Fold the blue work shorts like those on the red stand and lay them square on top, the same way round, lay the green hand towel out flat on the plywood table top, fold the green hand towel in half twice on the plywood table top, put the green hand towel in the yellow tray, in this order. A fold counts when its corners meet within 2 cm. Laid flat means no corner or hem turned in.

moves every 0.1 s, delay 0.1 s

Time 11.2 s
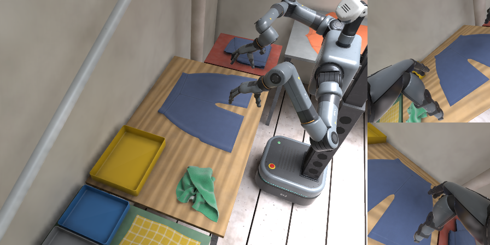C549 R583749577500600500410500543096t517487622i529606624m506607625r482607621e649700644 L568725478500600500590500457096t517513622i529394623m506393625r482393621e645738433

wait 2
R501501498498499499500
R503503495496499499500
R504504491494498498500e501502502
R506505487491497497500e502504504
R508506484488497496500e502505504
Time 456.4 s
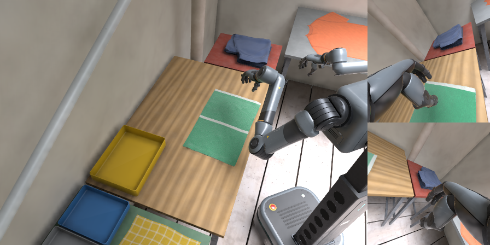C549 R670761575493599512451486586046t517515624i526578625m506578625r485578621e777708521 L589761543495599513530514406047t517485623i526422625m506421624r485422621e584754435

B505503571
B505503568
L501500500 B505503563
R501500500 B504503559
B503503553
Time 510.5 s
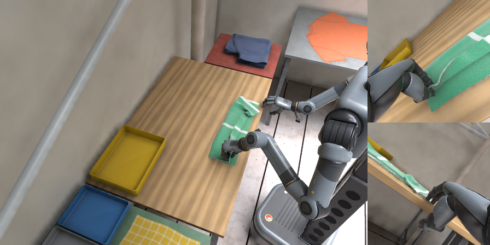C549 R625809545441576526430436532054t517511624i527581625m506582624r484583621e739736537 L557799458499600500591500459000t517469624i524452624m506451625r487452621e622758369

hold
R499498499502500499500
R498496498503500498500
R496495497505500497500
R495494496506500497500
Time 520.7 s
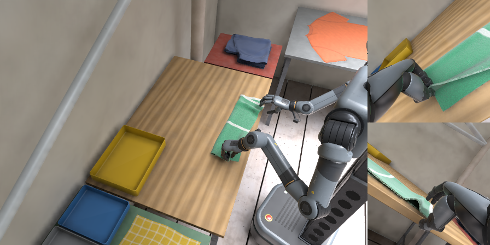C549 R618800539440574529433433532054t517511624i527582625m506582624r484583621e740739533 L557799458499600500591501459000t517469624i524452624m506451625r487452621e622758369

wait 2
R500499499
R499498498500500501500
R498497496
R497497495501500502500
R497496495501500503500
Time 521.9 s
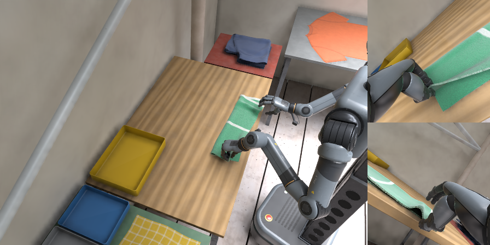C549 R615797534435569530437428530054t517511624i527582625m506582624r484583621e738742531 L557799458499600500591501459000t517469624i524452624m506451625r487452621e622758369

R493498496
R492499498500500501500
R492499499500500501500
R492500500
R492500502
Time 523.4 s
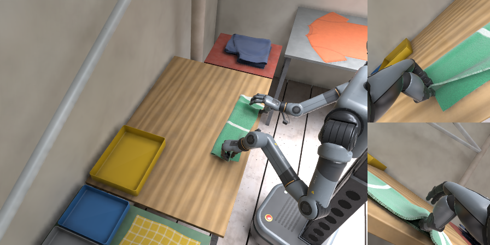C549 R602796537433567532440426529054t517511624i527582625m506582624r484583621e729748531 L557799458499600500591501459000t517469624i524452624m506451625r487452621e622758369

R497499502
R498499501
hold
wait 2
Rt500505500i500495500m500495500r500495500
R500501499
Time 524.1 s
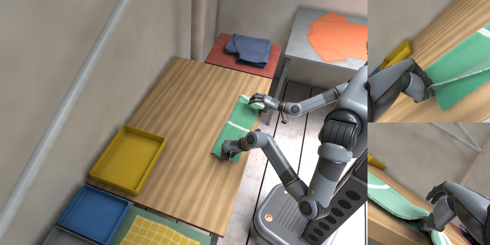C549 R601796538433567532440426529054t517511624i527582625m506582624r484583621e728748531 L557799458499600500591501459000t517469624i524452624m506451625r487452621e622758369

R500502499t500505500i500495500m500495500r500495500
R501502500t500504500i500495500m500495500r500495500
R501501500t500504500i500495500m500495500r500495500
R501501500t500504500i500495500m500495500r500495500
Rt500504500i500495500m500495500r500495500
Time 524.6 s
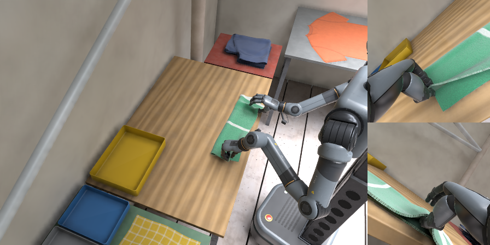C549 R602797538433567532440426529039t517518624i526574625m506574624r485575621e728748531 L557799458499600500591500459000t517469624i524452624m506451625r487452621e622758369

R500502500t500504500i500495500m500495500r500495500
Rt500504500i500495500m500495500r500495500
R500501499t500504500i500495500m500495500r500495500
R501501499t500505500i500495500m500495500r500495500
R501502500t500505500i500495500m500495500r500495500
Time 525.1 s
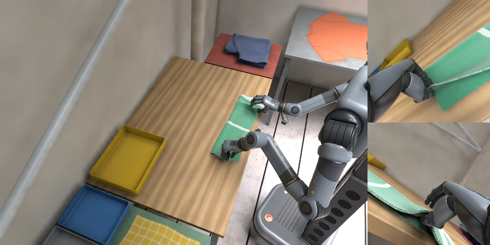C549 R602797538433567532440426529026t517524624i525566625m506566624r486567621e728748531 L557799458499600500591500459000t517469624i524452624m506451625r487452621e622758369

R501502500t500505500i500495500m500495500r500495500
Rt500505500i500495500m500495500r500495500
R500501500t500505500i500495500m500495500r500495500
R500501500t500505500i500495500m500495500r500495500
Rt500505500i499495500m500495500r500495500
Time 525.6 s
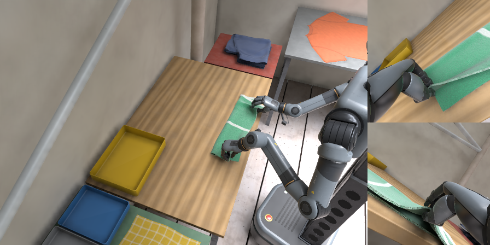C549 R602798538433567532440426529011t517531624i525559625m506558625r486559621e728748531 L557799458499600500591501459000t517469624i524452624m506451625r487452621e622758369

Rt500505500i499494500m500495500r500495500
Rt500505500i499494500m500495500r500495500
Rt500506500i499494499m500495500r500495500
Rt500507500i499494499m500495500r500495500
Rt500504499i500496499m500499499r500496500
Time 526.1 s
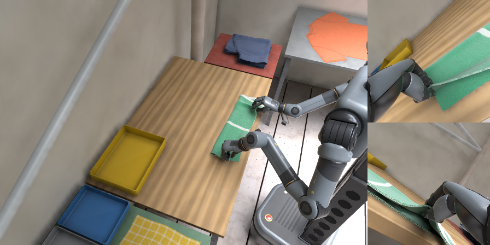C549 R602798538433567532440426529000t517535625i524553626m506551625r487552621e728748531 L557799458499600500591501459000t517469624i524452624m506451625r487452621e622758369

Rt501515495i499490496m500495497
Rt503525490i499484493m500491495
Rt504532486i498480491m500490495
hold
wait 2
R500498500499500499500 L500498500500501500500
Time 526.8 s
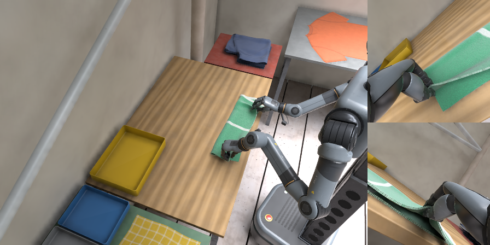C549 R602798538433567532440426529000t517537624i524551625m506549625r487548621e728748531 L557799458499600500591500459000t517469624i524452624m506451625r487452621e622758369

R499496501499500498500 L500496500501501502500
R497493502499500496500 L499494501502500503500
R495491503498500495500 L500493501502500504500
R495490504497501494500 L499492501502501505500
R495489505497501493500 L499491502502501506500
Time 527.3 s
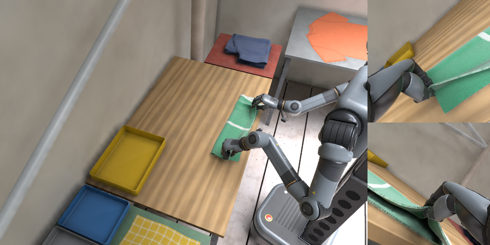C549 R601796539437572530435431531000t517537624i524551625m506549625r487548621e729748531 L557796459495600503591506458000t517469624i524452624m506451625r487452621e623757368

R494488506497500492500 L498490503503501506500
R494489506497500492500 L498490504503501506500
R493489507497500493500 L497491504502501505500
R493490507497501493500 L496492504502501504500
R493491507496501493500 L496492505502501504500
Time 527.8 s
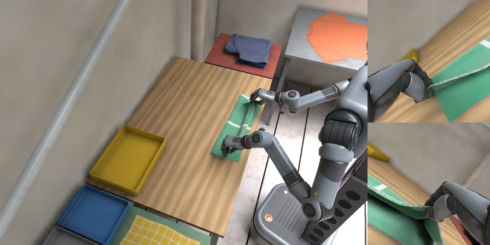C549 R598790542448582525426442535000t517537624i524551625m506549625r487548621e727747533 L555791461485599507589517457001t517468624i524452624m506451625r487452621e625757367

R493492508496501492500 L496492506502501503500
R493492509497501492500 L496492508501501503500
R494493509497501493500 L495493509501501503500
R494494509497501493500 L495493509501501502500
R494494510497501493500 L496494509501501502500
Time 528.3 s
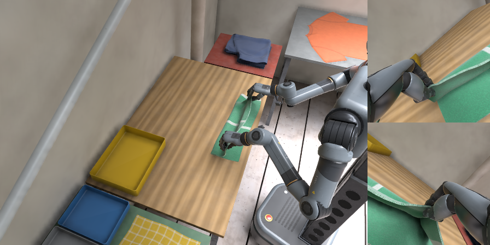C549 R594786546460589520420455540000t517537624i524551625m506549625r487548621e721742541 L552787465479597511587523456001t517468624i524452624m506451625r487452621e623758368

R494494509497501494500 L496495508501501502500
R495495508498501495500 L496495508501501502500
R496496506498500496500 L497496506501501502500
R498498505498500497500 L498498505
hold
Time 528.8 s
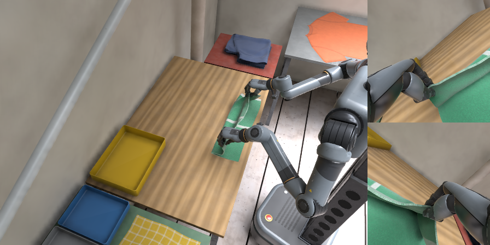C549 R592784551469594516417465543000t517537624i524551625m506549625r487548621e716736547 L550784469476596512585527455001t517468624i524452624m506451625r487452621e621759371

hold
hold
hold
hold
hold
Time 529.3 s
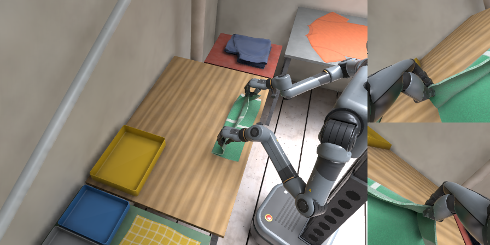C549 R592784551470594515417466543000t517537624i524551625m506549625r487548621e715736548 L550784469476596513585527455001t517468624i524452624m506451625r487452621e621759372

hold
hold
R501500500501499500500 L502499499501500501500
R503500500501498501500 L504499499
R505500500501497503500 L506500499501500502500
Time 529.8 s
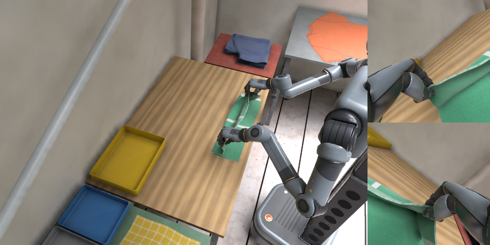C549 R592784551469594516416465542000t517537624i524551625m506549625r487548621e715736548 L551784469476596513585528455001t517468624i524452624m506451625r487452621e621759371

R507500500501497503500 L507500499501500503500
R509501500502496504500 L508501498501500503500
R509501500502494504500 L509501498502500503500
R509502500502494504500 L509501498502499503500
R509502500502494505500 L509501498502499504500
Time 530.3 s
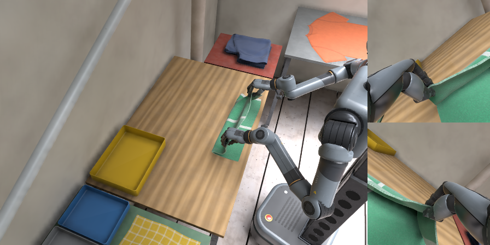C549 R596784551462591516415459534000t517537624i524551625m506549625r487548621e722735546 L555784468471594516584533456001t517468624i524452624m506451625r487452621e626758369

R509503499502494505500 L509503497502500504500e510497493
R508503499503495504500 L508503497502500504500e510496493
R507504498505496504500 L508503497502500504500
R507505497506498503500 L508504497502500504500
R507506498506498503500 L508506497502500504500
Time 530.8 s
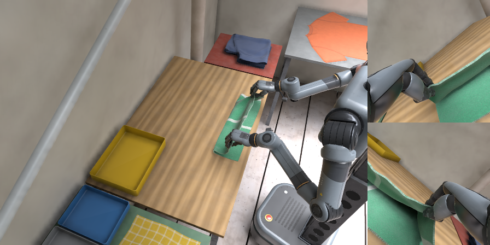C549 R600786550453587518416450523000t517537624i524551625m506549625r487548621e729738541 L559785467464591519581541458001t517468624i524452624m506450626r487452621e633757366

R506506498506498503500 L507507497502500504500
R505506498506499503500e507512484 L506507498502500504500
R505506498506499503500e507513482 L506507497502500504500
R505507498504499503500e507518474 L505507497502500504500
R505507497502500504500e506522465 L505507497502500504500
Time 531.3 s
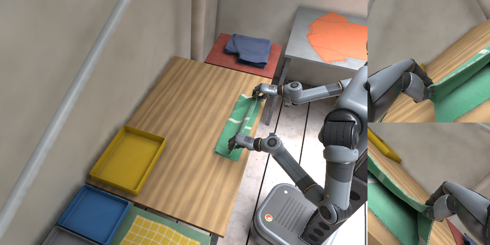C549 R603789549448582526419444515000t517537624i524551625m506549625r487548621e733745532 L562789465457588522578548460001t517468624i524452624m506450626r487452621e640756364

R504506497502501505500 L505507497502501504500
R504507498502501504500 L505507496502501504500
R503507498501501504500 L504507496502500503500
R504508499501501504500 L503507497501500502500
R505508499e484517443 L502505498501500502500
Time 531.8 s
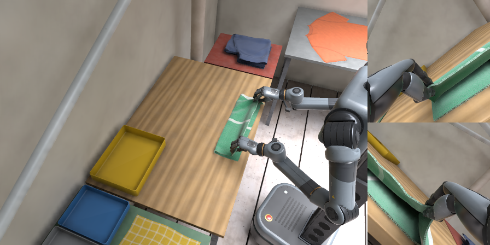C549 R604792547442577529424437514000t517537624i524551625m506549625r487548621e733758507 L565792464452584525575554462001t517468624i524451624m506450626r487452621e644754363

R503505499501501501500e488508466 L501504498501500502500
R501502500e493503485
R500501501500500501500e498501496
hold
hold
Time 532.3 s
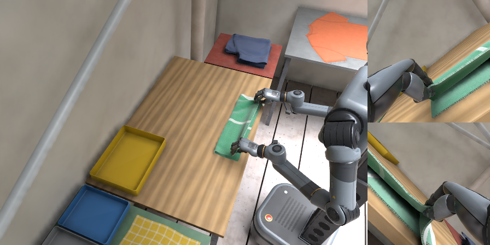C549 R605794547441575530425435514000t517537624i524551625m506549625r487548621e728763490 L565794463450583526574556462001t517468624i524451624m506450626r487452621e645753362

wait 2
Rt503527489i499483493
Rt502521492i499487494m500494497
Rt502517494i499489496m500495498
Rt501515496i499491497m500496499
Rt501512497i499491497m500497499
Rt501511497i499493498
Rt501510497
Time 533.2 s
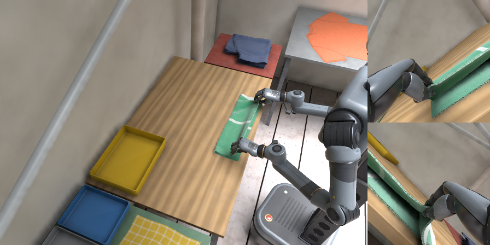C549 R605794547441575530425435514000t517536625i524552625m506549625r487548621e728763490 L565794463450583526574556462001t517468624i524451624m506450626r487452621e645754362

Ri499494498m500498499
Rt500509498
hold
Rt500508498
R501500502
R502499504
R503499505i500494498e500499502
R503500505e500500501
R503500505e500500501
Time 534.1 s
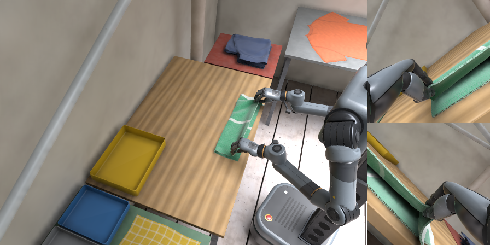C549 R606794548441575530425435514000t517536625i524552625m506549625r487548621e728763491 L565794463450583526574556462001t517468624i524451624m506450626r487452621e645753362

R503500506e500500502
R503500507e500500502
R503500507e500500503
R503499507e501499503
R500500500500500500500t500508498 L500500500500500500500
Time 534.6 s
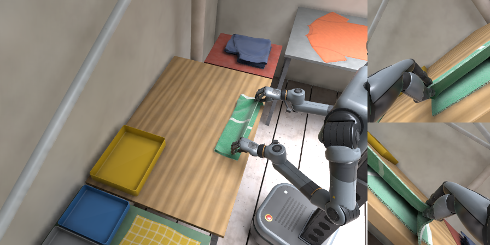C549 R607794550441575529425435514000t517536625i524552625m506549625r487548621e728763491 L565794464450583527574556462001t517468624i524451624m506450626r487452621e645754362

hold
hold
hold
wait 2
R500500501500501501500
R500501500500501503500
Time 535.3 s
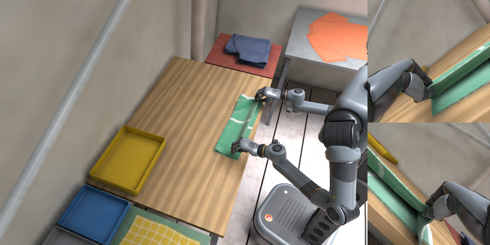C549 R607794550440575529425435514000t517536625i524552625m506549625r487548621e728763491 L565794464451583527574556462001t517468624i524451624m506450626r487452621e645754363

R501502499501501504500m500498499
R501502499501502506500
R501503499501502508500
R501504499501501509500
R500503498501501509500e482500479
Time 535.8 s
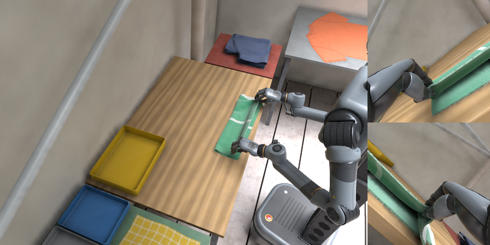C549 R607795549434568531432428514000t517536625i524552625m506549625r487548621e719765477 L565794464451583527574556462001t517468624i524451624m506450626r487452621e645754363

R500503498501502508500
R500503499501502508500e487499488
R500503498501501507500
R500502499500501506500e494500496
R500501499500501504500
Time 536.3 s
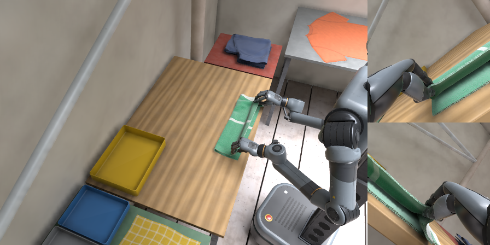C549 R606796548425557534444418514000t517536625i524552625m506549626r487548621e711764469 L565794464451583527574556462001t517468624i524451624m506450626r487452621e645754363

hold
hold
hold
Ri500501500m500501500r500501500
R500500500500500501500
hold
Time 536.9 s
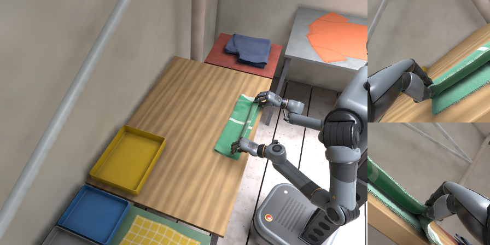C549 R606796548423554535447416514000t517536625i524553626m506550626r487548621e710764468 L565794464451583526574556462001t517468624i524451624m506450626r487452621e645754362

Ri500501500m500501500r500501500
hold
Rm500501500
Rm500501500r500501500
hold
Rm500501500
Rr500501500
Rm500501500
hold
Rm500501500r500501500
hold
hold
Rm500501500r500501500
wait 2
Rm500501500r500501500
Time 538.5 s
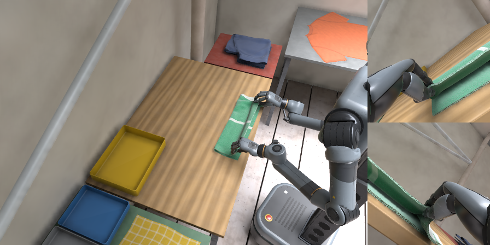C549 R606796548423553535448416514001t517537625i524553626m506555626r487552621e709764468 L565794464451583526574556462001t517468624i524451624m506450626r487452621e645754362

hold
hold
Rm500501500r500501500
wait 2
R501500502m500501500r500501500e504500504
R501500504e506501507
R501500505e505501507
R501500506m500501500r500501500e505501507
R502499506e505501507
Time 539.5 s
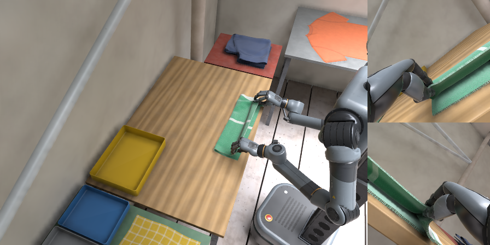C549 R606796549423554535448416514002t517537625i524553626m506557626r487554621e711765470 L565794464451583527574556462001t517468624i524451624m506450626r487452621e645754363

R502499506i500501500e506501507
R500500499m500501500r500501500e499500498 L500500500
hold
hold
Rm500501500r500501500
